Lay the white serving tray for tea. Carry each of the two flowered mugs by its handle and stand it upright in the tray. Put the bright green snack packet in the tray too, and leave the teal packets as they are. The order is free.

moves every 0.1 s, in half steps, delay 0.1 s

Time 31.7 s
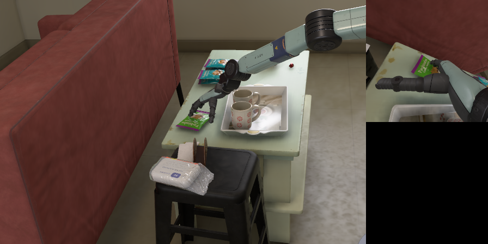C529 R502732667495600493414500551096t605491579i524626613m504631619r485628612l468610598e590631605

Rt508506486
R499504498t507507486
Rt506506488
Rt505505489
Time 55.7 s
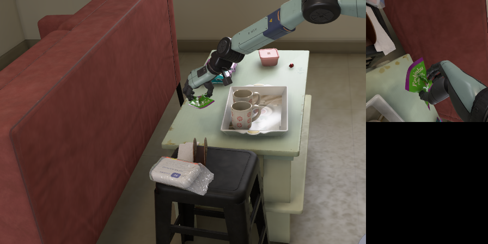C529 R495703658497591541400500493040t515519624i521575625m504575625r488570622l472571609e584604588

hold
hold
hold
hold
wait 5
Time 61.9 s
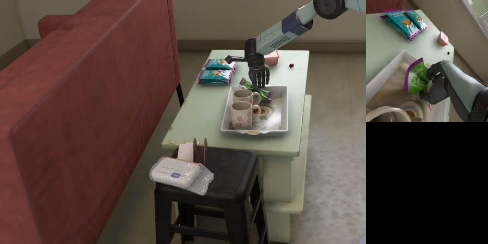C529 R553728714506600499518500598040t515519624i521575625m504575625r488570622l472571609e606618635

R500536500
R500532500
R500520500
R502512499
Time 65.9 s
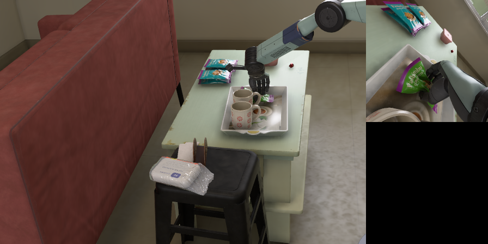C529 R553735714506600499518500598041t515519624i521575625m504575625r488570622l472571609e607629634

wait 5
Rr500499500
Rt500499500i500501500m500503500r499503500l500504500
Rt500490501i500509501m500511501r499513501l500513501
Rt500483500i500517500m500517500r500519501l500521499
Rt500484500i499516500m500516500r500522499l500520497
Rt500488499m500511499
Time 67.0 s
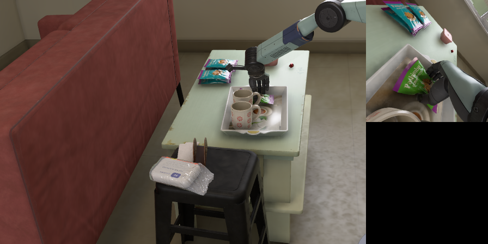C529 R553735714506600499518500598066t515507625i522588626m504588626r487584623l472588609e607629634

Rt500495500m500505500
Rm500501500r500502500
hold
R500486500
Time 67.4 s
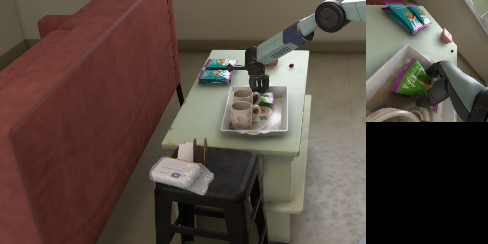C529 R553735714506600499518500598081t515499625i521594626m504595625r487595621l472596607e607629635

R500468500499500503500
R498442501
R498424501
R500408500
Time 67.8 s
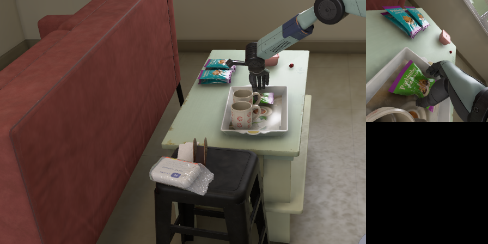C529 R553729714505600499518500598081t515499625i521594626m504595625r487595622l472596607e606622635

R503396497e500392504
R508390493
R514390486
R520398479
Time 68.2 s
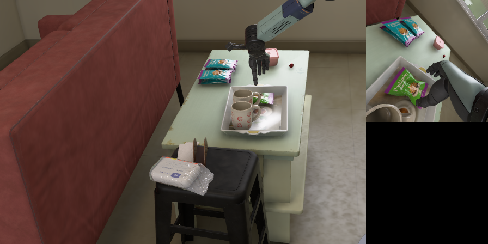C529 R553714714504600499518500598081t515499625i521594626m504595625r487595622l472596607e606604636

R523408476
R519426477
R517444483
R509466490
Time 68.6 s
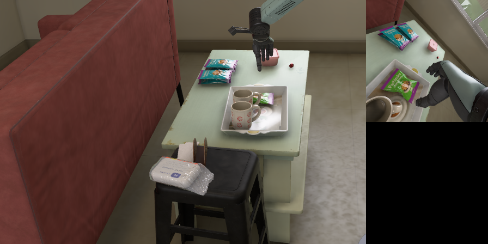C529 R557697710504600499518500598081t515499625i521594626m504595625r487595622l472596607e607585632

R505484496
hold
hold
hold
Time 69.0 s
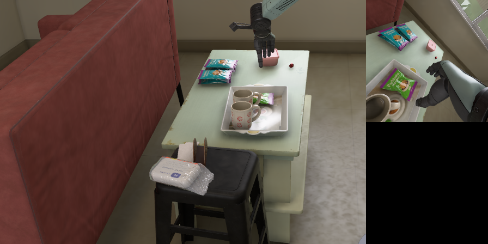C529 R558693709505600499518500598081t515499625i521594626m504595625r487595622l472596607e608580631

hold
hold
hold
hold
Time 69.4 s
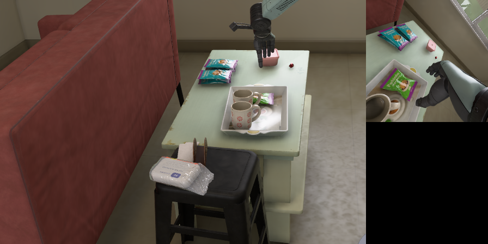C529 R558693709505600499518501598081t515499625i521594626m504595625r487595622l472596607e608580631

hold
hold
hold
hold
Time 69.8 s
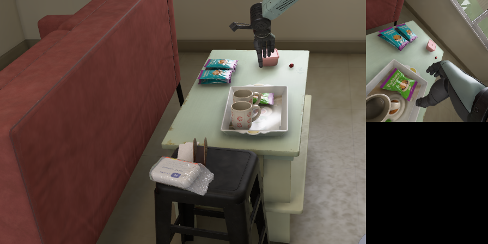C529 R558693709505600499518501598081t515499625i521594626m504595625r487595622l472596607e608580631

done
